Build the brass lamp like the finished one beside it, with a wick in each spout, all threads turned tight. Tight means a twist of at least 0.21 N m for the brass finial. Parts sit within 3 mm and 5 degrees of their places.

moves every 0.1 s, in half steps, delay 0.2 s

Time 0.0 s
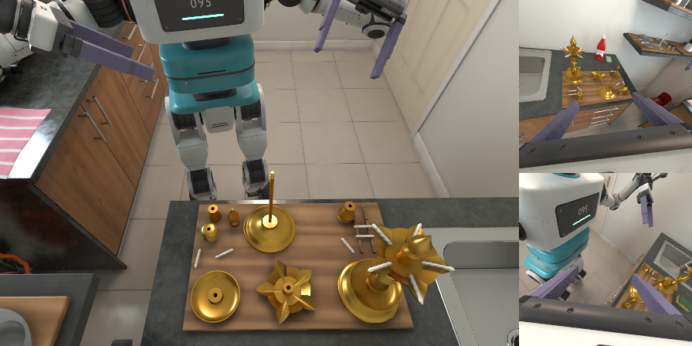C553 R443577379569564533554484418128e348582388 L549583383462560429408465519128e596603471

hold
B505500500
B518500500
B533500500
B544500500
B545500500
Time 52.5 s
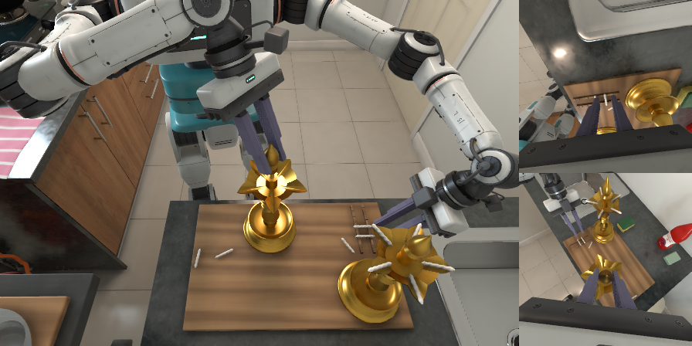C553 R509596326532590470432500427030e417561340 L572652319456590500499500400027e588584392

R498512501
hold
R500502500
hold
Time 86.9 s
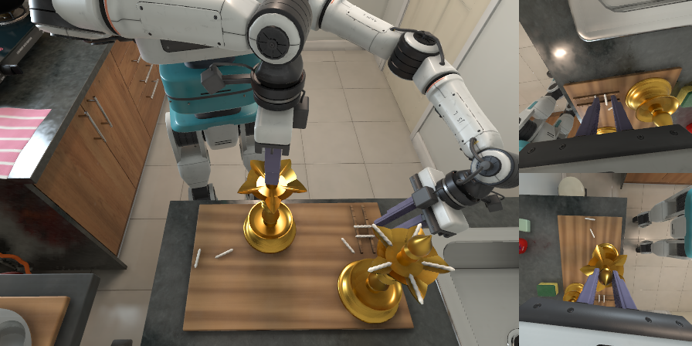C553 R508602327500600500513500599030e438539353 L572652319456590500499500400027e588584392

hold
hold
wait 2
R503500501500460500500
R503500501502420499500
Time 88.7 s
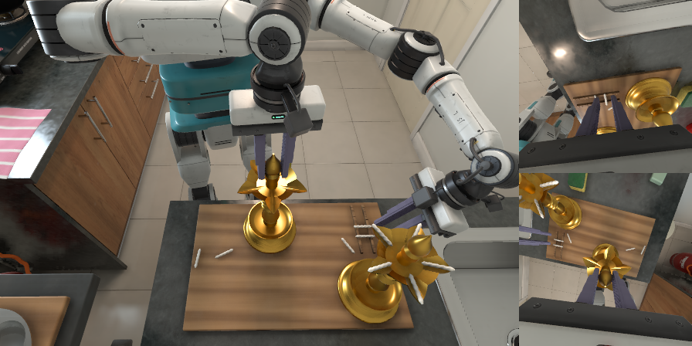C553 R508602327500600500400500493031e437545350 L572652319456590500499500400027e588584392

R502500499500602500492
R502500499500604500500
R503500501500604500500
R503500501500604500500
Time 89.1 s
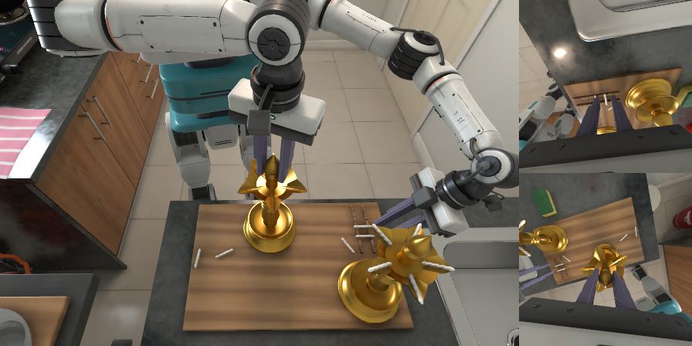C553 R508602326500600500414500552031e437544351 L572652319456590500499500400027e588584392

R503500501499606498500
R502500499499600498490e500480509
R502498499500568500500
R502498499500538500500
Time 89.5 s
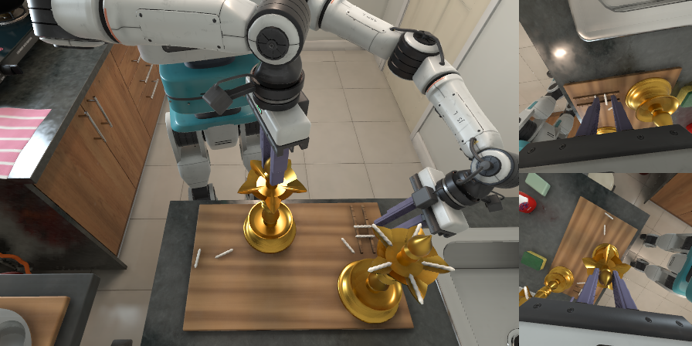C553 R508603327500600500476500597031e437541352 L572652319456590500499500400027e588584392

R502498499500524500500
R499500498500520500500
R499500498500518500500
R499500498500518500500
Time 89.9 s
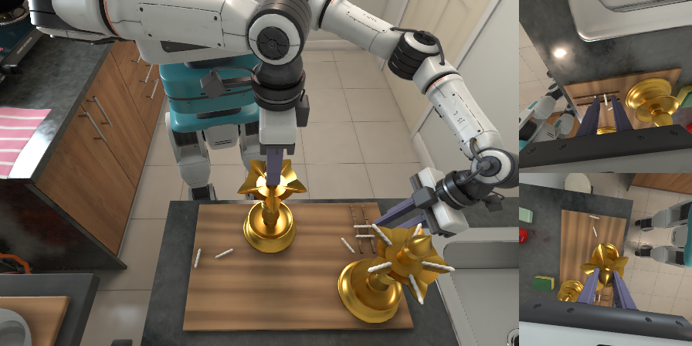C553 R508602327500600500504500600031e438539353 L572652319456590500499500400027e588584392

hold
hold
hold
hold
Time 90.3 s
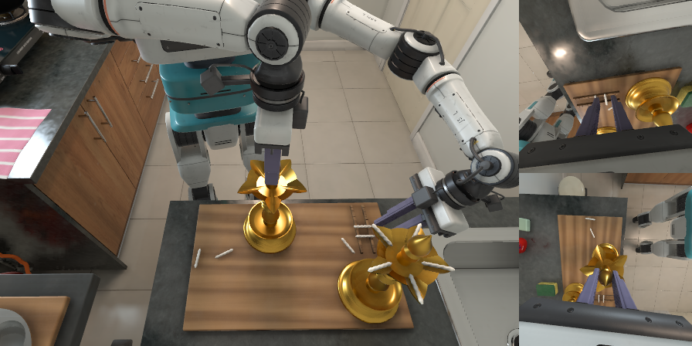C553 R508602327500600500512500599030e438539353 L572652319456590500499500400027e588584392

hold
R502500499500504500512
hold
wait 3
R500500500
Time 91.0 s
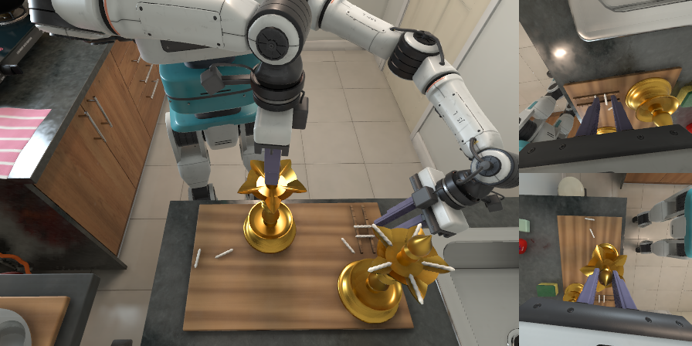C553 R508602327500600500513500599030e438539353 L572652319456590500499500400027e588584392

hold
hold
R500480500
R497458502499498503500
R478440505501494511500
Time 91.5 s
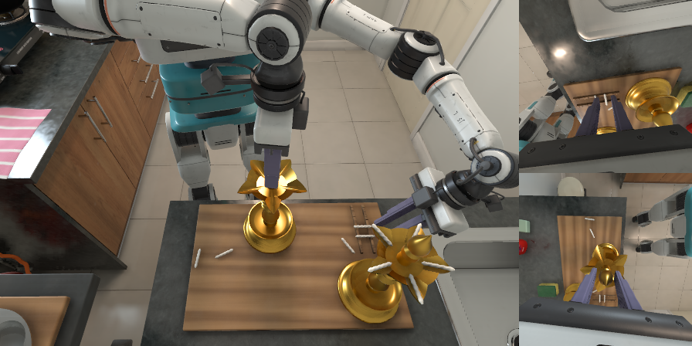C553 R508602326500600500514500599042e438539353 L572652319456590500499500400027e588584392

R455436509502488520500
R428464510500476530500e498472517
R408504507500464537500e484466516
R410546499499454530500e464470506
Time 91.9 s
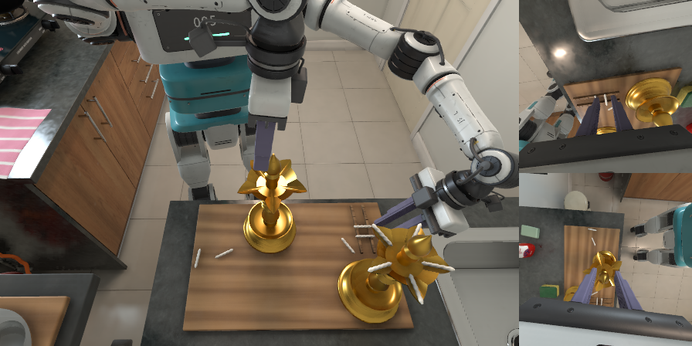C553 R501590328490599500507501600042e440534357 L572652319456590500499500400027e588584392

R426574491499446519500e450488489
R434584488499444514500
R438586486495442512473
R440586487494442510500
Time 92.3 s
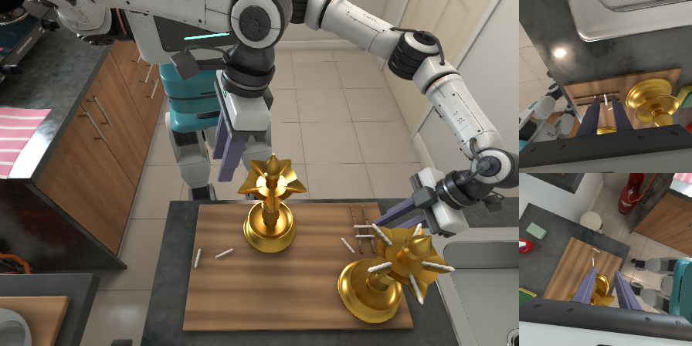C553 R483601327472595491470500595042e432529357 L572652319456590500499500400027e588584392

R442586486492444511500
R447588483492442511500
R455590481493442508500
R467594477492442507500
